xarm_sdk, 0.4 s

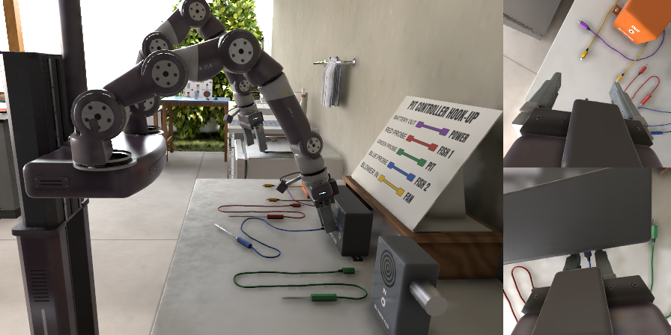R 592 -118 57, 32 0 -95, -1 -100 0, 30. L 437 331 175, 27 12 -96, 38 -92 0, 94. Base. Camera 322 -999 444, 7 96 -26, 100 -7 3
right.set_servo_cartesian([591.8, -117.8, 56.9, -179.9, -18.7, -0.5])
right.set_gripper_position(270)
left.set_servo_cartesian([437.1, 331.0, 174.5, -179.8, -17.3, 22.4])
left.set_gripper_position(850)
base.move(0.0, 0.0, 0.0)

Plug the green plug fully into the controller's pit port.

right.set_servo_cartesian([582.6, -117.9, 69.4, -179.9, -18.7, -0.4])
left.set_servo_cartesian([437.4, 331.0, 174.4, -179.8, -17.3, 22.4])
base.move(0.2, 0.0, 0.0)
